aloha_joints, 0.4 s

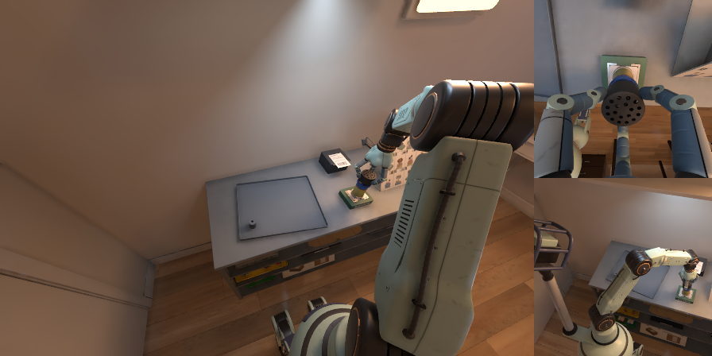R joints 42 33 86 6 55 72, 407 -371 963, 0 -1 -100, -46 -89 1, 52, tips 0 -33 146, 29 17 146, -30 17 146. Torso joints 268. Base. Camera 48 187 1515, 64 -20 -74, -30 -95 0
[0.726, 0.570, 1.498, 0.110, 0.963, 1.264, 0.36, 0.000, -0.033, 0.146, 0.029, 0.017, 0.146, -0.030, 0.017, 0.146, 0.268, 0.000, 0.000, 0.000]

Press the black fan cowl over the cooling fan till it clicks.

[0.724, 0.587, 1.511, 0.112, 0.931, 1.261, 0.26, 0.000, -0.014, 0.139, 0.004, 0.002, 0.135, -0.004, 0.002, 0.134, 0.268, 0.000, 0.000, 0.000]
